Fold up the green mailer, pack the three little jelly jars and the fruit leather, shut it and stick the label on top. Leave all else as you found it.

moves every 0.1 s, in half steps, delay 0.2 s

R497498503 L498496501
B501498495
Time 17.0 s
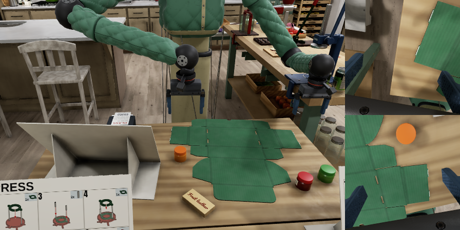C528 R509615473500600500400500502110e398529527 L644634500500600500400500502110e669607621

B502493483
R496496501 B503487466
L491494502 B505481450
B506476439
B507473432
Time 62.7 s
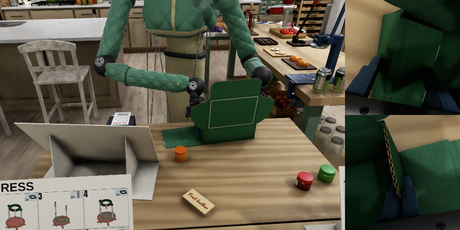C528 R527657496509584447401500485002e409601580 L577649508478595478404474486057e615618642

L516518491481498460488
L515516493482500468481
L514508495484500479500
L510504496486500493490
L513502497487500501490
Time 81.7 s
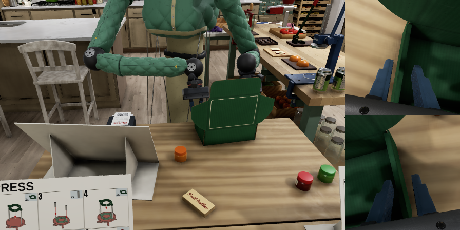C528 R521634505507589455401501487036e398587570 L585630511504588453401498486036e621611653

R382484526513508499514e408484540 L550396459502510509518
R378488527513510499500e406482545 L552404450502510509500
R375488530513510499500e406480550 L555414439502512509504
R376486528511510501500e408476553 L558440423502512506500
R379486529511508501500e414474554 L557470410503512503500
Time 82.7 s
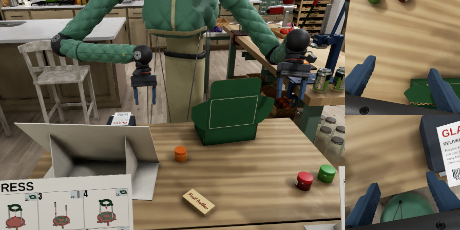C528 R460627518502597474400503503067e350575597 L612607474489591460401490503076e644600612

R379486529511510501500e433460563 L546570412499504493500
R376486528513510499500e436458566 L546574412499504493500
R380486527513508499500e442456564 L543574418502504493500
R375488530513508499500e444456567 L543578415502504493500
R376486528513510499500e449454566 L543578418501504492500
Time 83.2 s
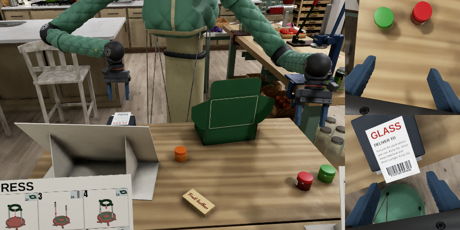C528 R428624525501599484401503511067e332564616 L624625450492592462400495508076e645597595

R379488529511510501500e456456562 L537568430499502493500
R379486529511510501500e459456560 L531554444500502494500
R379486529511510501500 L518536466
R383486527513508499500 L508518485
R406488523510506499500 L502502499
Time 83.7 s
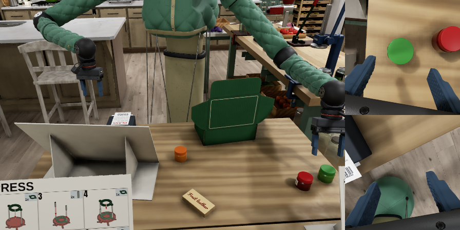C528 R396621531500600495402501520067e320552634 L633641433495593463401499510076e642596580

R431490518506506500500 L498498501499500498500
R460494511503504500500
hold
hold
hold
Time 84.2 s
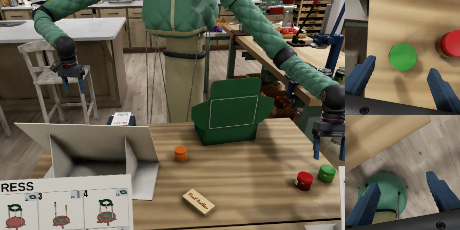C528 R381619535501600500403501524067e316547643 L633642432496593463401500510076e642596579

L498496504
hold
R498500504 L497496505
L497496505
hold
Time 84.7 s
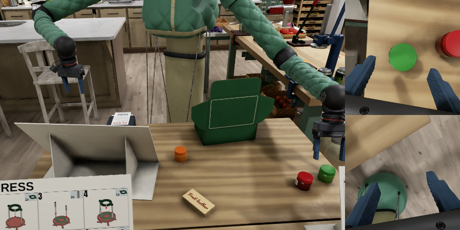C528 R381619535500600500403500524067e316547643 L633642432496593463400500510076e642596579

hold
R500498503
hold
L499508498
L498528489
L498546483
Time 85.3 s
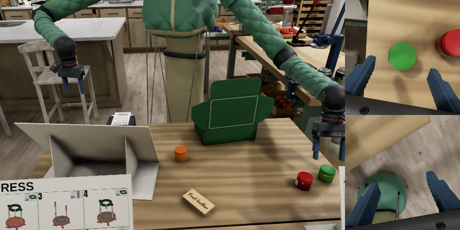C528 R381619535500600500403500524067e316547642 L633643432496593463401500510076e641596579

L499552480
L498546486499500498462
L499522493
L499504498
L500496503500500500500
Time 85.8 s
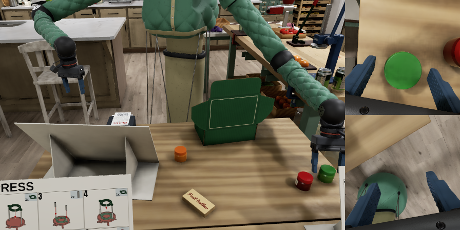C528 R381619535500600500403500524067e316547642 L632655428496593463401500510060e637599575

hold
hold
hold
L498496501
hold
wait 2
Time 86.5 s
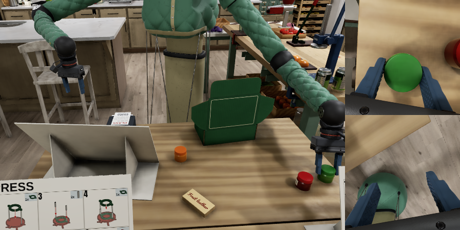C528 R381619535500600500403500524067e316547642 L632655428496593463401500510049e637599575

hold
hold
L500496500
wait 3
L497472505
L493444514501500502500
L485414529
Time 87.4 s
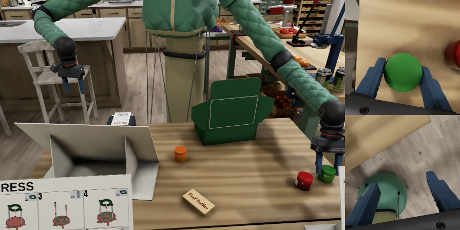C528 R381619535500600500403500524067e316547642 L632653428496593463401500510049e637598575

L474398546503498503500
L466394561505498503500
L463396570507498505500
L461400574507498505500
L460404579507498505500e513496531
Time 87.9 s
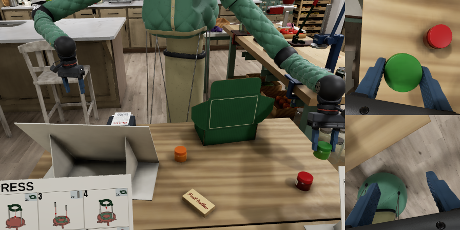C528 R381619535500600500403500524067e316547643 L626630440495594466400498509049e645594583

L460406585505498503500
L460410588505498503500
L460414591505498503500
L457418596505496503500
L458430601505496503500
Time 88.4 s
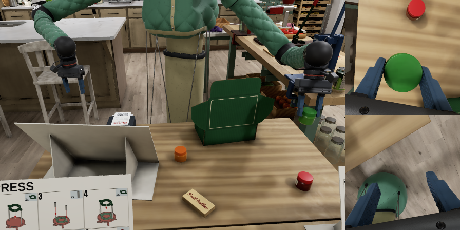C528 R381619535500600500403500524067e316547642 L616607461493595470400495506049e649594594

L455438603504496502500
L450448607501494502500
L444462610501492502500
L439486606500490500500
L434510597500490497500e480520560
